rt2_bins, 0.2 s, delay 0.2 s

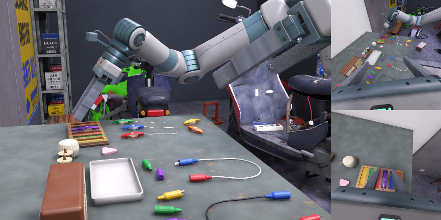R 738 -334 61, 58 -4 -81, -6 -100 0, 44. L 535 173 235, 25 -80 -55, -94 -33 4, 128. Camera 841 604 307, -35 -90 -25, -93 36 0

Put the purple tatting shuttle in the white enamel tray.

0 132 128 124 128 128 128 187 128 128 128 128 128 128 0
